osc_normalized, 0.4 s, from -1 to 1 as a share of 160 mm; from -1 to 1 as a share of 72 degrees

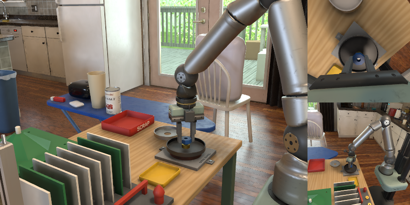R 425 -69 67, 0 0 -100, -70 -71 0, 34. Base. Camera -58 817 533, 54 -78 -32, -83 -56 -2

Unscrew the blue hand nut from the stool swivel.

[0.001, -0.001, 0.002, 0.000, -0.001, 0.262, 0.98, 0.000, 0.000, 0.000]
